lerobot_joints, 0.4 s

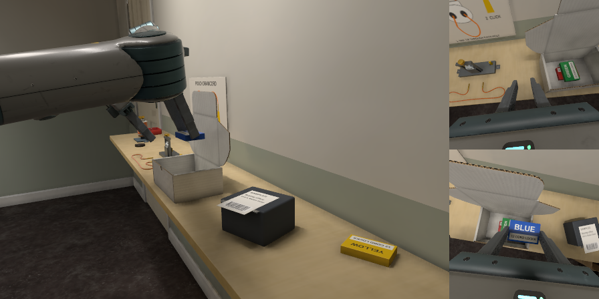R joints 96 6 -78 89 -106 99 78, 661 75 190, 36 1 -93, 4 -100 0, 82. L joints 74 63 -60 129 61 -90 -118, 609 336 142, 59 1 -81, 3 -100 0, 35. Torso joints 589. Base. Camera 370 -809 336, 40 89 -21, 91 -42 -4
{"right_j1.pos": 96.0, "right_j2.pos": 6.1, "right_j3.pos": -77.9, "right_j4.pos": 89.0, "right_j5.pos": -105.7, "right_j6.pos": 98.9, "right_j7.pos": 78.0, "right_grip.pos": 64, "left_j1.pos": 73.6, "left_j2.pos": 63.1, "left_j3.pos": -60.4, "left_j4.pos": 129.2, "left_j5.pos": 60.8, "left_j6.pos": -89.6, "left_j7.pos": -118.1, "left_grip.pos": 28, "t1.pos": 589.4, "forward.pos": 0.0, "left.pos": 0.0, "turn_left.pos": 0.0}

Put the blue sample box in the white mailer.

{"right_j1.pos": 91.7, "right_j2.pos": -2.8, "right_j3.pos": -82.2, "right_j4.pos": 82.7, "right_j5.pos": -111.1, "right_j6.pos": 94.8, "right_j7.pos": 81.5, "right_grip.pos": 59, "left_j1.pos": 73.6, "left_j2.pos": 63.0, "left_j3.pos": -60.5, "left_j4.pos": 129.2, "left_j5.pos": 60.7, "left_j6.pos": -89.7, "left_j7.pos": -118.1, "left_grip.pos": 28, "t1.pos": 589.4, "forward.pos": -0.1, "left.pos": 0.0, "turn_left.pos": 0.0}
